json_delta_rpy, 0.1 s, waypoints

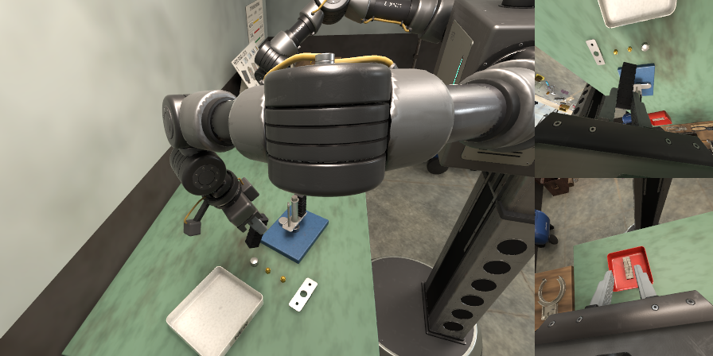R 483 -154 181, -64 -8 -77, -12 99 0, 36. L 480 370 196, -28 -33 -90, 75 -67 1, 23. Camera 299 743 640, 29 -73 -62, -94 -32 -7

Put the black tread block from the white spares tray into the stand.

{"right": {"position": {"x": -0.6, "y": 0.2, "z": -0.6}, "rotation": {"roll": 0.3, "pitch": -0.3, "yaw": 0.1}}, "left": {"position": {"x": -10.1, "y": -44.1, "z": 26.2}, "rotation": {"roll": -10.3, "pitch": 9.3, "yaw": 12.7}, "grip": 0.01}}
